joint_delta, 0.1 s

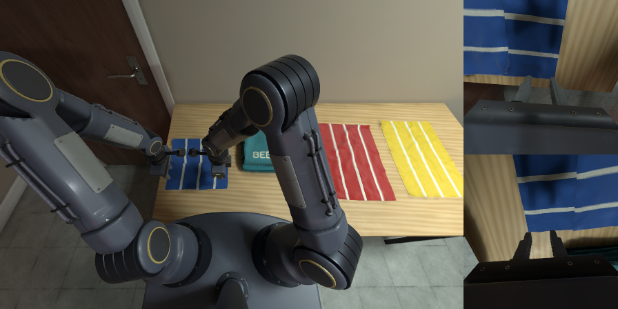R joints -47 57 -12 108 -12 29 -39, 355 47 891, 0 0 -100, 100 -1 0, 34. L joints 8 34 -4 125 -48 24 -57, 355 258 892, 0 0 -100, -100 0 0, 34. Torso joints 595. Base. Head 0 60. Camera 39 1 1591, 49 0 -87, 0 -100 0

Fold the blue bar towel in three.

R497506499506500489504500 L496506487508487484510500 B500500500 E500500
